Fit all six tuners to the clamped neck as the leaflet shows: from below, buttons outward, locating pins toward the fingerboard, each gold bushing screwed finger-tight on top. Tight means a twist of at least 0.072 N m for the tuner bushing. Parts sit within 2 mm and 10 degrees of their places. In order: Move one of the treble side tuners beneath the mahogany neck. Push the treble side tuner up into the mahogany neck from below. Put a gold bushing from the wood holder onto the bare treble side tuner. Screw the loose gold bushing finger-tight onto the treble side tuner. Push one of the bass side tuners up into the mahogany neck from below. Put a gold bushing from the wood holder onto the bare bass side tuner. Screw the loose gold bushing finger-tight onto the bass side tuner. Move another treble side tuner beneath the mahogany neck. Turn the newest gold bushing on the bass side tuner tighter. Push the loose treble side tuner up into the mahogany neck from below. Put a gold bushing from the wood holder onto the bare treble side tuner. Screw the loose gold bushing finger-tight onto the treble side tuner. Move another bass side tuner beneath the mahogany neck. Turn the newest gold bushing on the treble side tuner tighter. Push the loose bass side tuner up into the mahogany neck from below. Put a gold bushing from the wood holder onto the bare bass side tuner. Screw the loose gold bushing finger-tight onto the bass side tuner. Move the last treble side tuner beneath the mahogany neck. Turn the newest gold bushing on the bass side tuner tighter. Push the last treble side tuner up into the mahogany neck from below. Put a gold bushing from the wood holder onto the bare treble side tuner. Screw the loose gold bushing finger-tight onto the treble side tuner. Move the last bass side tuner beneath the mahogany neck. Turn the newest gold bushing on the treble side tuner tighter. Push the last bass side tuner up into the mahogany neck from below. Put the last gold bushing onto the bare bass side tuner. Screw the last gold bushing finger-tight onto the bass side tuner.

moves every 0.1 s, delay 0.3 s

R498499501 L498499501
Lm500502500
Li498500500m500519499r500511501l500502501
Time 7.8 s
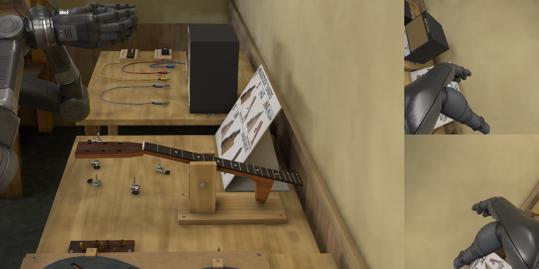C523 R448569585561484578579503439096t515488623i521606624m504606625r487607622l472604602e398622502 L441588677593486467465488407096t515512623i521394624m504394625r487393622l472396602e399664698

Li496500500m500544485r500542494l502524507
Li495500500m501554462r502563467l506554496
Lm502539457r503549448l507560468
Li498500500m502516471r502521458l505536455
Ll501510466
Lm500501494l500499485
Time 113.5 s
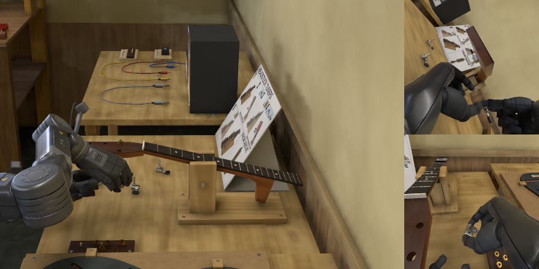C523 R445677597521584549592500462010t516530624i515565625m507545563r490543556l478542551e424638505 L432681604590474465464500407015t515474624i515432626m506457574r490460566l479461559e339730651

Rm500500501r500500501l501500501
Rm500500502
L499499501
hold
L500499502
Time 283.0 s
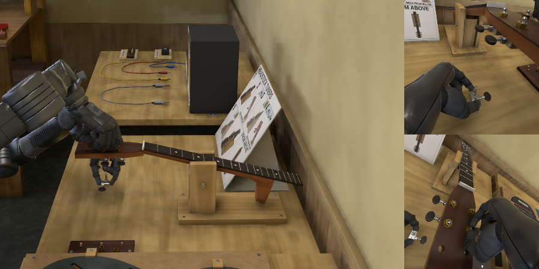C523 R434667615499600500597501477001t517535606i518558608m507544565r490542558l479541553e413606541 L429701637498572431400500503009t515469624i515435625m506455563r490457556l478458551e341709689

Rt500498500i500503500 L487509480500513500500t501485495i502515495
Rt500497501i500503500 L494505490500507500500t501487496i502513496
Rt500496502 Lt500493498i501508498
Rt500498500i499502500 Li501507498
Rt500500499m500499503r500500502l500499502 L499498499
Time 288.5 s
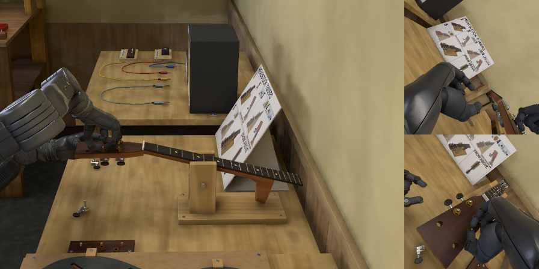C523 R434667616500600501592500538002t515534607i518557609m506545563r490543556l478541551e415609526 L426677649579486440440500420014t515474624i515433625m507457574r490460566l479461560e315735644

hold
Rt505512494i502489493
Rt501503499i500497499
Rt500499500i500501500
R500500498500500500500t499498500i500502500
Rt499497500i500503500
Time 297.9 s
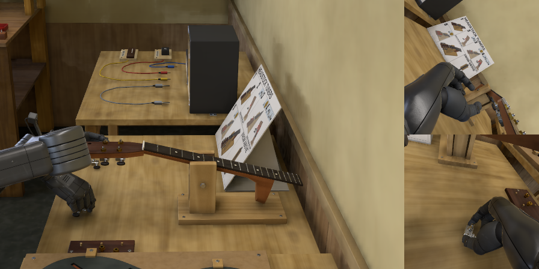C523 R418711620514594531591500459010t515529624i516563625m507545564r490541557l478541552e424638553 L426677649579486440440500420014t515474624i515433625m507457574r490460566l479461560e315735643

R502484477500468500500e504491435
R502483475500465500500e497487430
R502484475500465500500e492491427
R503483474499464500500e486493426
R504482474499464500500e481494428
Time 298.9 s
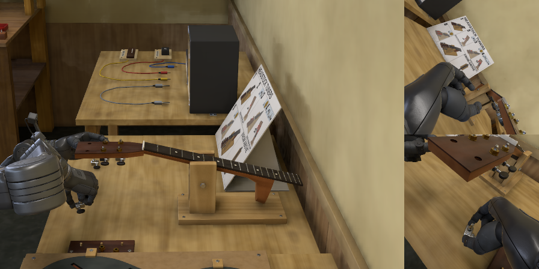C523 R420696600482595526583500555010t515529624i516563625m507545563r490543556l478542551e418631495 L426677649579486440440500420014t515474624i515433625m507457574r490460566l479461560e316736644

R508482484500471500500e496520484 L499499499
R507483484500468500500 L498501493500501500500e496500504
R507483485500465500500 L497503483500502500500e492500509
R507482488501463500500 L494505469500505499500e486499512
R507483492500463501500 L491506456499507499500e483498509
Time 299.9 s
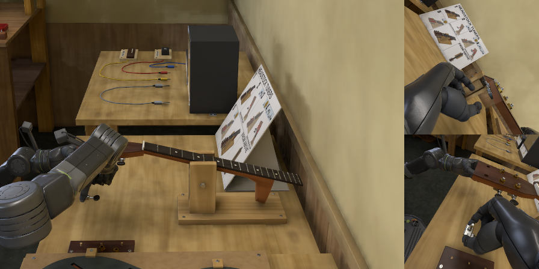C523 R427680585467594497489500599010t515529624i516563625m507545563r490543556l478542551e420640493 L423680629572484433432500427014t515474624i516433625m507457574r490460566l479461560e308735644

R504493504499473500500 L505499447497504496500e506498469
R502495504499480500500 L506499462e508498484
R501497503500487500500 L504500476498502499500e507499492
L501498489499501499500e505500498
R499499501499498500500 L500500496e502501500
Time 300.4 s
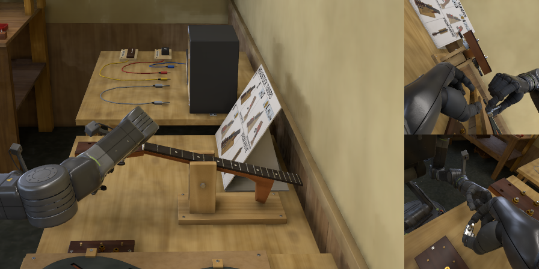C523 R431676585472594481444499583010t515529624i516563625m507545563r490543556l478542551e425640509 L423681600565476428426500433014t515474624i515433625m507457574r490460566l479461560e308735626

R499498501 Le501501501
L499499501
hold
hold
hold
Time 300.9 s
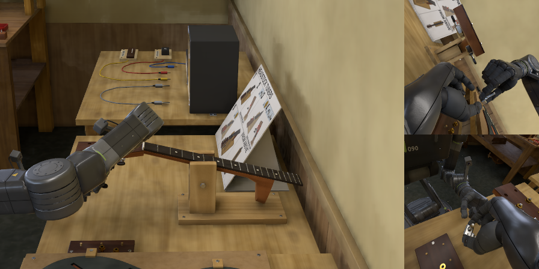C523 R431675586474594477434500575010t515529624i516563625m507545563r490543556l478542551e427640514 L424681593564474427425500434014t515474624i516433625m507457574r490460566l479461560e310735624

R499499502 L499500502
L498500503
hold
hold
R498499501 L499499500
hold
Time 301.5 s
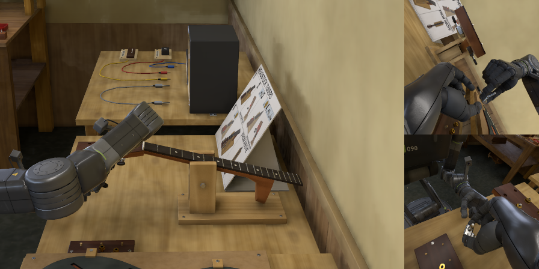C523 R431675586474594477434500575010t515529624i516563625m507545563r490543556l478542551e427640514 L424681594564474427425500434014t515474624i515433625m507457574r490460566l479461560e310735625

L500498499t500499500l500500499
L501498498t500494499i500506499m500500499r500500498
L504497495t500499500i500501500m499500500r500500499e507500499
L506496493500500501500t500493499i500506499m500500499r500500499l501500499e510500498
L507495491499500501500t500503501i500497501m500500501r500500501l501500500e512499495
L507495490e512499493
L507496490l500500501e511499495
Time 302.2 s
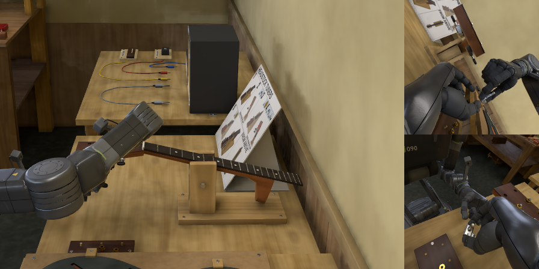C523 R431676586474594477434500575010t515529624i516563625m507545563r490543556l478542551e427640514 L425680593564474427425500434010t515471624i516436625m506457574r490460565l478461559e312735624

L506496493500500501500e510499497
L504497496e508500499
Le504500500
hold
Li499500500
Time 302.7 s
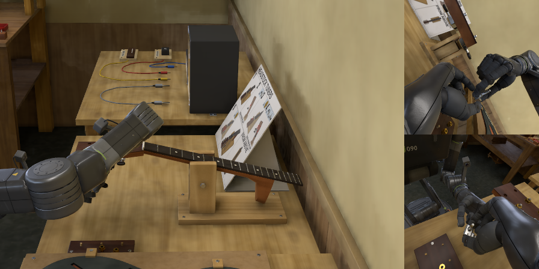C523 R431676586474594477434500575010t515529624i516563625m507545563r490543556l478542551e427640514 L429679588564475428425498434013t515473625i516433626m506457575r490460566l479461560e317735622

Lt500494500i500505500
hold
Li500506500
Lt499500500i501506500
Li501506500
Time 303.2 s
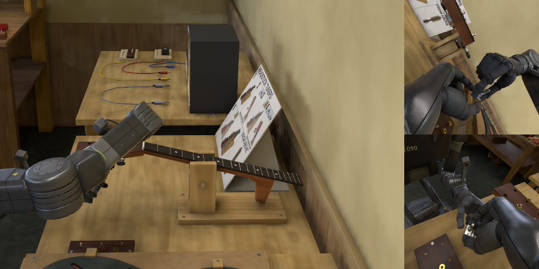C523 R431676586474594477434500575010t515529624i516563625m507545563r490543556l478542551e427640514 L429679588564475428425498434012t515472625i515435626m506457575r490460566l479461560e317735622

Lt501493498i501506498m500500499r500500499l500500499
Lt502484495i502512495m500500497r500500497l500500497
Lt502478493i503518492
Lt502480494m500500497r500500497l501500497
Lm500500497r500500497e501501504
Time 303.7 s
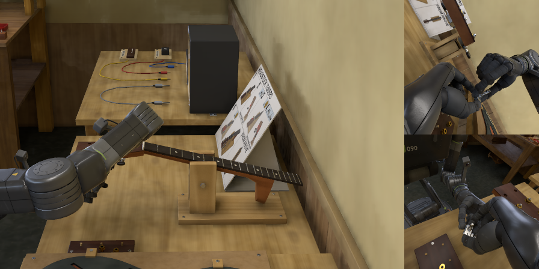C523 R431676586474594477434500575010t516529624i516563625m507545563r490543556l478542551e427640514 L429679588564475428425498434006t515470625i516440626m506457575r490460566l479461560e317735622

Lt501484495i502517494m500500497r500500497l501499498e502501506
Lt501490497i501511496m500500497r500500497l500500498e503501507
Lt501492498i501509497m500500497r500500497l500500498e503501507
Lm500500497l500500498e503501507
Rt501508498i501493498 Lm500500497r499499498l500499498e503501507
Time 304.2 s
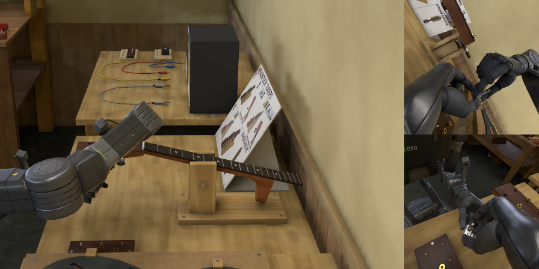C523 R431676586474594477434500575010t516529624i516563625m507545563r490543556l478542551e427640514 L429679588564475428425498434004t515467624i516440626m507456570r491460561l479460555e317735623

Rt500501500i500499500 Lm500500497e503501507
Rt500499500i500501500
Rt500498500i500501500 Lm500499498r500499499l500499499
Rt500498500i500502500
Rt500498500i500502500
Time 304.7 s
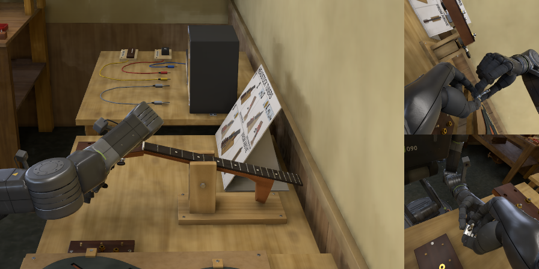C523 R431676586474594477434500575011t516528624i515564625m507545563r490543556l478542551e427640514 L429679588564475428425498434005t515468625i516439626m507456565r490459558l479459552e319735626

Rt500496500i500505500m500499504r500499502l500499501 Lr500498499
Rm500499506r500498506l501498505
R499498501m500500506r500499504l500499504
R500495501t499499500m500500506r500497504l501498504
R500491502i500501500m500500505r500498504l501498503
R501484503m500499503l501499503
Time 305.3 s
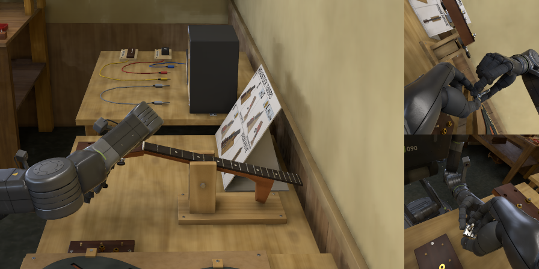C523 R431676586474594477434500575019t516523625i515570625m507544566r490542558l478541552e427640514 L429679588564475428425498434006t515468625i516439626m507455563r490457556l478458551e319735627

R502479504m500500502
R503474504r500500502l500500501
R504473504l500500501
R503475504r500501501l500500501
R502482503
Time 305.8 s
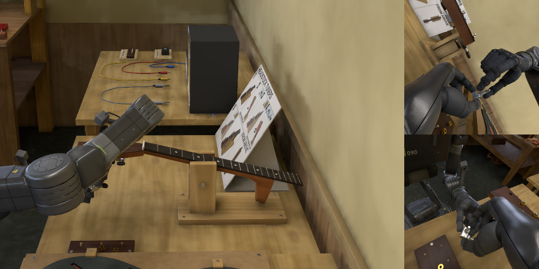C523 R432670587474594478434500575020t515522625i515572625m507543573r490540564l479539558e427638516 L429679588564475428425498434006t515468625i516439626m507455563r490457556l478458551e319735627

R500490502
R499496501
hold
hold
Rt500499500i500501500
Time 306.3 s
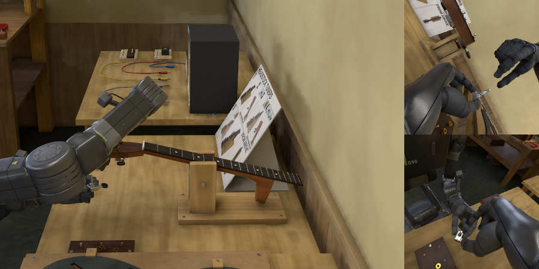C523 R434661588474594477434500575020t515522625i515572625m507543574r490540566l479539559e426634520 L429679588564475428425498434006t515468625i516439626m507455563r490457556l478458551e319735627

Rt500493501i499509501
Rt500481501i499521501
Rt500473500i500525500
Rt500475498i501523497
Rt500484497
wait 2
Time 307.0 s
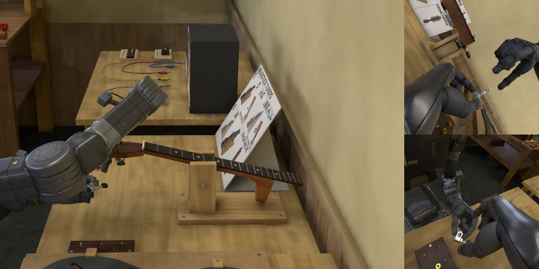C523 R434661588474594477434500575049t515504626i514593627m507543574r490540566l479539559e426634520 L429679588564475428425498434006t515468625i516439626m507455563r490457556l478458551e319735627

hold
Le503500507
Le509501519
Le514501530
L499499501e518499534
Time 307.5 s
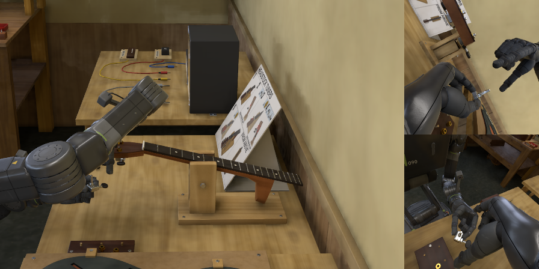C523 R434661588474594477434500575071t515488623i515604624m507543574r490540566l479539559e426634520 L429679588564475428425498434006t515468625i516439626m507455563r490457556l478458551e319735627

Le520497536
Le522494538
Le524491539
Le526488539
Le528485539
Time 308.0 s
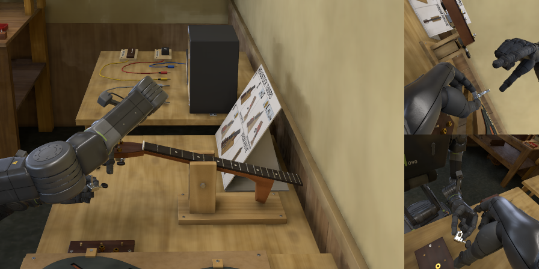C523 R434661589474594477434500575071t515488623i515604624m507543574r490540566l479539559e426634520 L429679588564475428425498434006t515468625i516439626m507455563r490457556l478458551e325735639

Le530482538
Le532478537
Le532475534
R499495500t500504501i499496501 L498499502500498500500e526477526
R499488500t500510501i499490501 L497500506500495500500e510491510
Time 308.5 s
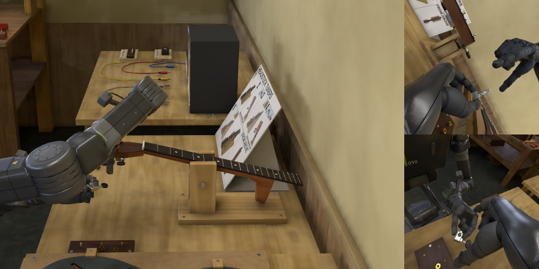C523 R434661589474594477434500575071t515488623i515604624m507543574r490540566l479539559e426634520 L429679588564475428425498434006t515468625i516439626m507455563r490457556l478458551e337729658

R498482500t500513501i500488501 L495501513501490500500e493505496
R498483500t500512499i500491498 L492504522501483500500e483514487
R499490499501500499500t500510493i500490490 L489506531501475500500e479516482
R501503497501501498500t501512486i501488483 L487510538501469500500t501489497i501510497e478517478
R504517492502502497500t501510484i501490485e499506484 L487511542501465501500t502487496i502512496e480516474
